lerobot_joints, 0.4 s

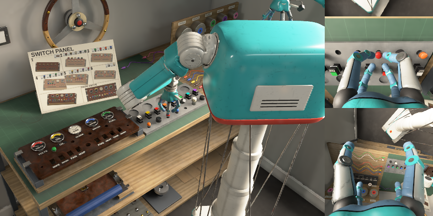R joints 80 47 -46 111 99 -113 -8, 387 -159 474, 0 0 -100, 0 100 0, 126, tips 0 -73 123, 72 0 123, 0 72 123, -72 0 123. L joints 9 43 -39 109 38 -87 34, 313 294 61, 0 0 -100, -99 17 0, 27, tips 0 21 123, 20 0 123, 0 -20 123, -20 0 123. Torso joints 679. Base. Camera -996 509 1111, 78 -11 -62, -9 -99 6
{"right_j1.pos": 79.5, "right_j2.pos": 46.8, "right_j3.pos": -45.8, "right_j4.pos": 111.3, "right_j5.pos": 99.1, "right_j6.pos": -112.6, "right_j7.pos": -8.2, "right_grip.pos": 100, "right_thumb_x.pos": 0.0, "right_thumb_y.pos": -72.6, "right_thumb_z.pos": 123.2, "right_index_x.pos": 72.4, "right_index_y.pos": 0.0, "right_index_z.pos": 123.3, "right_middle_x.pos": 0.0, "right_middle_y.pos": 72.4, "right_middle_z.pos": 123.3, "right_ring_x.pos": -72.4, "right_ring_y.pos": 0.0, "right_ring_z.pos": 123.3, "left_j1.pos": 9.4, "left_j2.pos": 42.9, "left_j3.pos": -39.1, "left_j4.pos": 108.9, "left_j5.pos": 38.3, "left_j6.pos": -86.8, "left_j7.pos": 34.1, "left_grip.pos": 22, "left_thumb_x.pos": 0.0, "left_thumb_y.pos": 20.7, "left_thumb_z.pos": 122.9, "left_index_x.pos": 20.5, "left_index_y.pos": 0.0, "left_index_z.pos": 123.0, "left_middle_x.pos": 0.0, "left_middle_y.pos": -20.2, "left_middle_z.pos": 123.3, "left_ring_x.pos": -20.0, "left_ring_y.pos": 0.0, "left_ring_z.pos": 122.8, "t1.pos": 679.1, "forward.pos": 0.0, "left.pos": 0.0, "turn_left.pos": 0.0}

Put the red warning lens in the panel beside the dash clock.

{"right_j1.pos": 79.5, "right_j2.pos": 46.8, "right_j3.pos": -45.8, "right_j4.pos": 111.3, "right_j5.pos": 99.1, "right_j6.pos": -112.6, "right_j7.pos": -8.2, "right_grip.pos": 100, "right_thumb_x.pos": 0.0, "right_thumb_y.pos": -72.5, "right_thumb_z.pos": 123.2, "right_index_x.pos": 72.3, "right_index_y.pos": 0.0, "right_index_z.pos": 123.3, "right_middle_x.pos": 0.0, "right_middle_y.pos": 72.3, "right_middle_z.pos": 123.3, "right_ring_x.pos": -72.3, "right_ring_y.pos": 0.0, "right_ring_z.pos": 123.3, "left_j1.pos": 9.4, "left_j2.pos": 42.0, "left_j3.pos": -39.7, "left_j4.pos": 105.6, "left_j5.pos": 38.0, "left_j6.pos": -84.4, "left_j7.pos": 32.7, "left_grip.pos": 22, "left_thumb_x.pos": 0.0, "left_thumb_y.pos": 19.9, "left_thumb_z.pos": 122.1, "left_index_x.pos": 20.7, "left_index_y.pos": 0.0, "left_index_z.pos": 123.1, "left_middle_x.pos": 0.0, "left_middle_y.pos": -20.5, "left_middle_z.pos": 123.4, "left_ring_x.pos": -20.3, "left_ring_y.pos": 0.0, "left_ring_z.pos": 123.0, "t1.pos": 679.1, "forward.pos": 0.0, "left.pos": 0.0, "turn_left.pos": 0.0}
